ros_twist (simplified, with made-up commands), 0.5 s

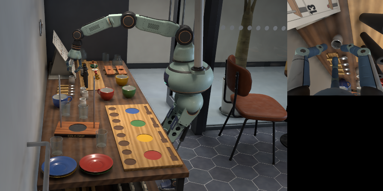R 725 -39 90, 18 7 -98, -76 65 -9, 39, tips 0 -31 145, 22 12 144, -22 13 144. Base. Camera 444 2246 834, -9 -92 -37, -100 7 5

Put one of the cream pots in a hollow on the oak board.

twist: {linear: {x: 0.001, y: 0.001, z: -0.026}, angular: {x: 0.00, y: -0.01, z: 0.02}}
gripper: {position: 0.055}
thumb: {thumb_x: 0.000, thumb_y: -0.008, thumb_z: 0.003}
index: {index_x: 0.013, index_y: 0.008, index_z: 0.003}
middle: {middle_x: -0.012, middle_y: 0.007, middle_z: 0.004}
cmd_vel: {linear: {x: 0.000, y: 0.000}, angular: {z: 0.000}}
